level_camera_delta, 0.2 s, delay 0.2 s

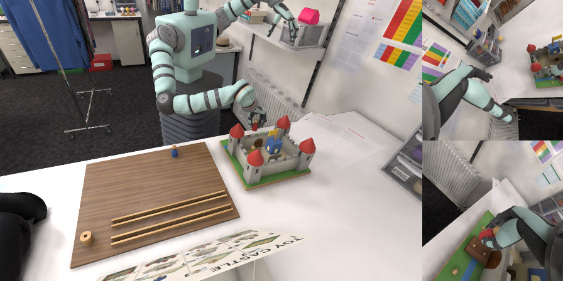R 212 527 731, 0 100 0, 95 0 32, 19, tips 13 22 105, 18 53 105, 4 53 106. L 287 212 903, 0 100 0, -82 0 58, 81, tips 13 10 103, 18 -89 104, 3 -90 105. Base. Camera 1567, 2 65 76, 100 -4 0

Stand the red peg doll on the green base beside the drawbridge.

R538523514500499499485t500508498i500496499m500496499 L500500500
